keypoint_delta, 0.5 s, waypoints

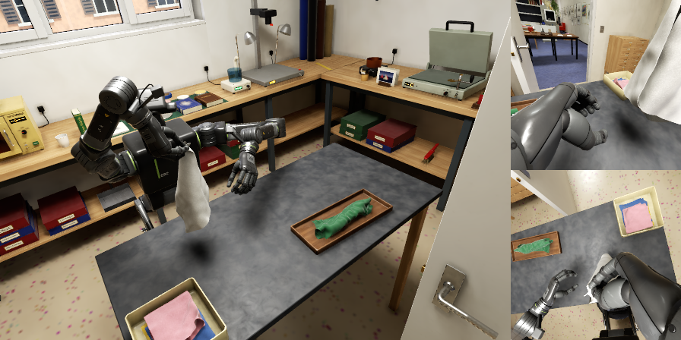R -238 403 778, 44 57 69, 10 73 -67, 0, tips 11 46 121, 19 52 125, 3 56 127, -13 47 122, -27 49 110. L -132 637 888, -58 70 -43, -44 17 88, 38, tips 15 -20 124, 21 -73 125, 4 -73 125, -12 -74 122, -28 -75 109. Base. Camera 823, -4 54 84, 100 8 0

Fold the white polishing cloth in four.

R466521508548462486542467493t508525486i501483492m502487494r500500500l500500500 L500500500498501503502500496t500500500i500500500m500500500l500500500 B500500500
